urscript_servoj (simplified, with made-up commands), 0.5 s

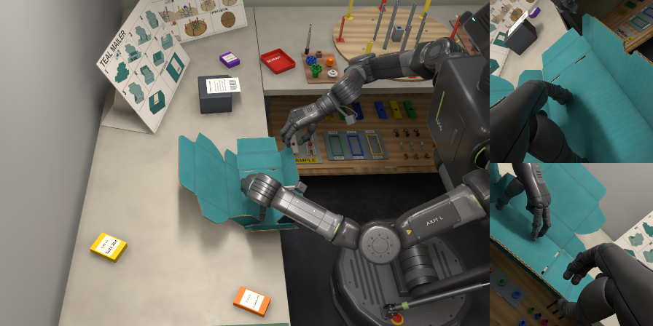R joints 41 43 -44 131 21 -80 48, 469 -143 841, 24 5 -97, 95 20 25, 28, tips 15 26 124, 24 68 125, 6 68 125, -10 40 66, -22 39 60. L joints 66 13 -49 59 78 -76 -57, 588 31 775, 2 -2 -100, -7 100 -2, 96, tips 15 11 123, 24 -104 125, 7 -103 125, -10 -40 66, -21 -39 59. Torso joints 214. Base. Camera 704 887 1922, -5 -66 -75, -100 5 2
right: servoj([0.7124, 0.7517, -0.7634, 2.2939, 0.3712, -1.4028, 0.8422])
right: rq_move(182)
right: set_thumb([0.015, 0.026, 0.124])
right: set_index([0.024, 0.068, 0.125])
right: set_middle([0.006, 0.068, 0.125])
right: set_ring([-0.010, 0.040, 0.066])
right: set_little([-0.022, 0.039, 0.060])
left: servoj([1.1563, 0.2323, -0.8557, 1.0292, 1.3683, -1.3263, -0.9904])
left: rq_move(0)
left: set_thumb([0.015, 0.011, 0.123])
left: set_index([0.024, -0.104, 0.125])
left: set_middle([0.007, -0.103, 0.125])
left: set_ring([-0.010, -0.040, 0.066])
left: set_little([-0.021, -0.039, 0.059])
set_torso([0.214])
set_base([0.000, 0.000, 0.0000])

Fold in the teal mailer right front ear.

right: servoj([0.6193, 0.7912, -0.7597, 2.3094, 0.2303, -1.2623, 0.8726])
right: set_thumb([0.015, 0.025, 0.125])
right: set_index([0.024, 0.068, 0.126])
right: set_middle([0.006, 0.068, 0.126])
right: set_ring([-0.011, 0.040, 0.066])
left: servoj([1.1586, 0.2209, -0.8754, 1.0060, 1.3478, -1.3299, -0.9829])
left: rq_move(1)
left: set_thumb([0.015, 0.010, 0.123])
left: set_index([0.024, -0.103, 0.125])
left: set_middle([0.005, -0.107, 0.127])
left: set_little([-0.020, -0.039, 0.060])
set_base([0.000, 0.000, -0.0001])
